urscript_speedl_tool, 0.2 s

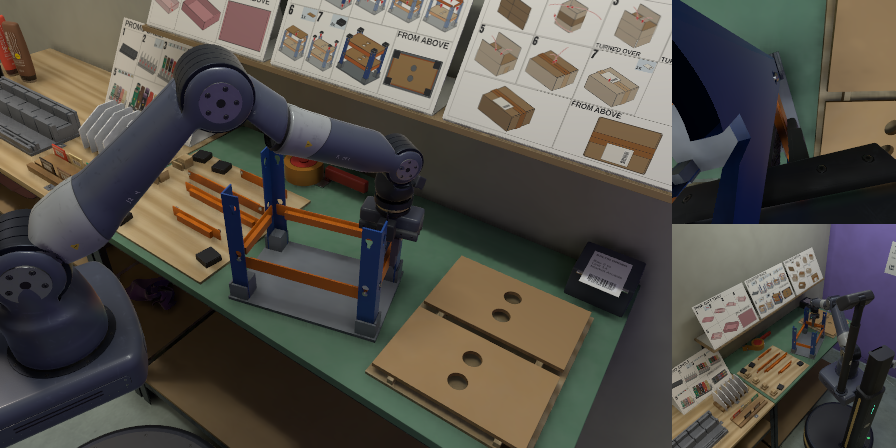R 112 697 787, 0 100 -1, 94 0 -35, 12. Base. Camera 817, 1 62 79, 100 -2 0

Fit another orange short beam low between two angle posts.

speedl(in_tool([0.002, -0.005, 0.040, 0.00, 0.00, 0.00]), a=5)
rq_move(254)
set_base([0.000, 0.000, 0.00])
